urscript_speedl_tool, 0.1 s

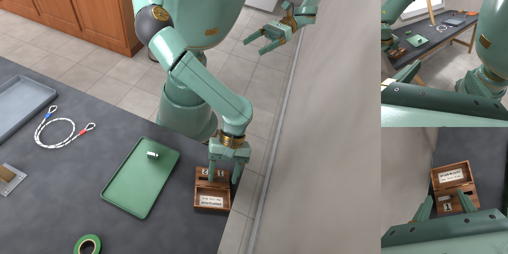R 146 580 231, -4 86 -50, -100 -1 8, 60. L 276 434 692, -83 43 -35, -24 29 93, 110. Camera 624, 7 81 58, 100 -9 0

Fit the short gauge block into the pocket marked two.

speedl(in_tool([0.000, 0.000, 0.000, 0.00, 0.00, 0.00]), a=5) # right
rq_move(197) # right
speedl(in_tool([0.000, 0.000, 0.000, 0.00, 0.00, 0.00]), a=5) # left
rq_move(0) # left
